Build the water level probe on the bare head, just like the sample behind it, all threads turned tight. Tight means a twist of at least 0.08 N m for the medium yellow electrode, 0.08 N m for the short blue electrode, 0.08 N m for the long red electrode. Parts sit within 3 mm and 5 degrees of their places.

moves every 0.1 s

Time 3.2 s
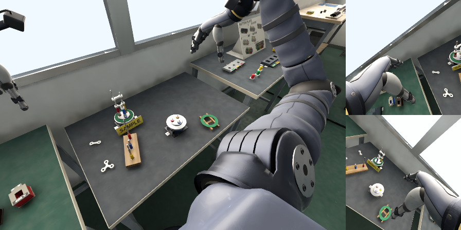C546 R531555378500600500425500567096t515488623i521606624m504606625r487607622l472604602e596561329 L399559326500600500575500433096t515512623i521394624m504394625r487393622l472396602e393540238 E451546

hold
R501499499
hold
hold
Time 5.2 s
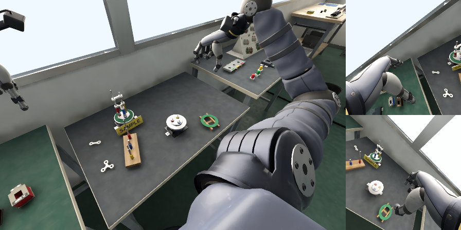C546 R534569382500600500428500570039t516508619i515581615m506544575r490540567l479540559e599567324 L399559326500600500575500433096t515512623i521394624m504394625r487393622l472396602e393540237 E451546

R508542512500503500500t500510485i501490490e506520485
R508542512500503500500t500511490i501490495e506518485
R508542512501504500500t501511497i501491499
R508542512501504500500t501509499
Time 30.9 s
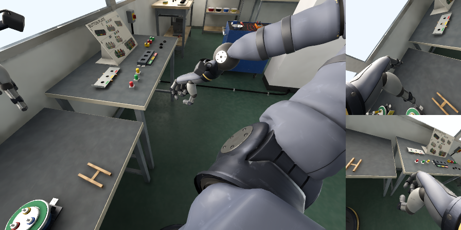C546 R509591355483597481425500566011t517528606i518566608m506543574r490540566l479539559e592504309 L399559326500600500575500433096t515512623i521394624m504394625r487393622l472396602e393540238 E451546

R503500500 L502499501
hold
hold
hold
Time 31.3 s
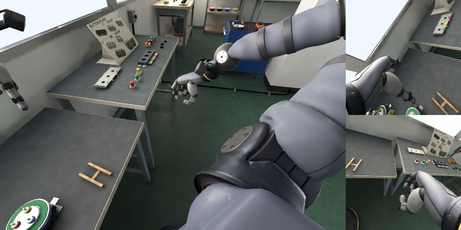C546 R509591355483597481425500566011t517528606i518566608m506543574r490540566l479539559e592504309 L399559326500600500575500433096t515512623i521394624m504394625r487393622l472396602e393540237 E451546

B500500500 E501500
E511500
E533500
E561501
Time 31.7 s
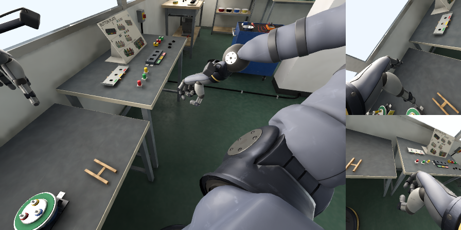C546 R519591354482597482431500572011t517528606i518566608m506543574r490540566l479539559e598504302 L407559334500600500569500428096t515512623i521394624m504394625r487393622l472396602e394540246 E456546

E591501
E617501
E639501
E654502
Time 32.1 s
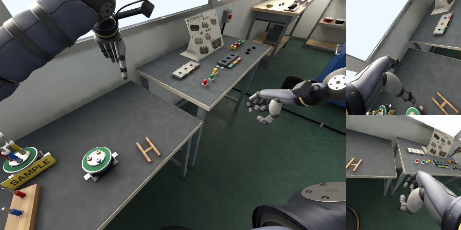C546 R579591328475597494476500597011t517528606i518566608m506543574r490540566l479539559e621504244 L472559366500600500524500403096t515512623i521394624m504394625r487393622l472396602e417540297 E486546

E662502
E662502
E654502
E639501
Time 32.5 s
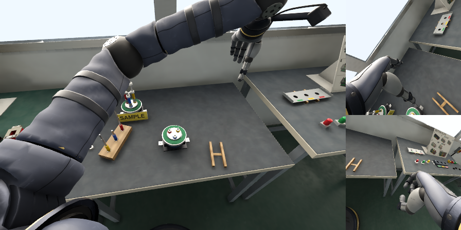C547 R625590254477597511544500590011t517528606i518566608m506543574r490540566l479539559e602504163 L567559353500600500456500410096t515512623i521394624m504394625r487393622l472396602e480539336 E526547

E617501
E590501
E559501
hold
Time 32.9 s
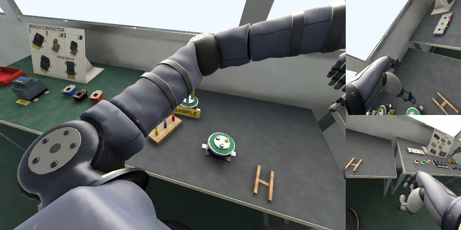C547 R625590206483597519575500567011t517528606i518566608m506543574r490540566l479539559e570503130 L609559319500600500425500434096t515512623i521394624m504394625r487393622l472396602e522539336 E548547

hold
hold
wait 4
Lm500501500
Li498500500m500515500r500508501l500501501
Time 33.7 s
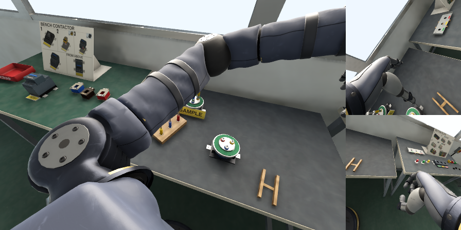C547 R624590203483597520576500565011t517528606i518566608m506543574r490540566l479539559e567503128 L611559316500600500424500436096t515512623i521394624m504394625r487393622l472396602e524539335 E550547

Li496500500m500547485r500538496l502520507
Li495500500m501555465r502563471l505552498
Lm502542453r502554450l507563471
Li498500500m502518464r502527451l505541452
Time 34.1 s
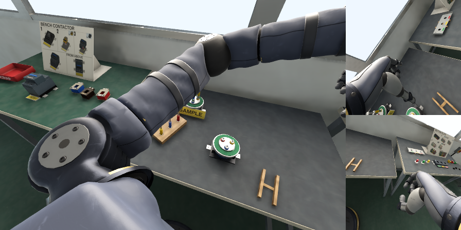C547 R624590203483597520576500565011t517528606i518566608m506543574r490540566l479539559e567503128 L611559316500600500424500436074t515512623i516395624m505451592r489455594l477448600e524539335 E550547

Lr501505473
Ll501500485
Lr500499497l501500498
L496501501t500492501i500508501l500500497
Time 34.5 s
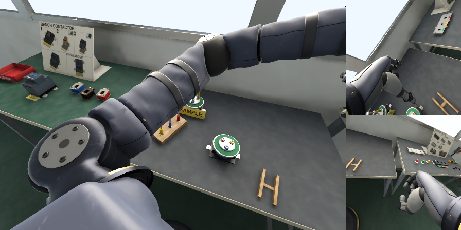C547 R624590203483597520576500565011t517528606i518566608m506543574r490540566l479539559e567503128 L611559316500600500424500436072t515512623i515395624m506457575r490460567l479462563e524539335 E550547

L490504504500501500500t500488501i500511501
L481507509500502500500t500487501i500512501
L471511513499502500500t500489497i500513491
L464514516499503499500t500489491i500514486
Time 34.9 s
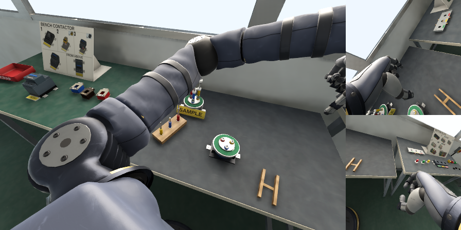C547 R624590203483597520576500565011t517528606i518566608m506543574r490540566l479539559e567504128 L603562320500600500422500437049t515498624i515410624m506457575r490459566l478461560e517543342 E550547

L461516518499504499500t500487483i500512484
L459516518499504500500i501510490
L459516517499503501500t501489491i502510496e456511521
L460516517499503500500t501489497i501510499e455511518
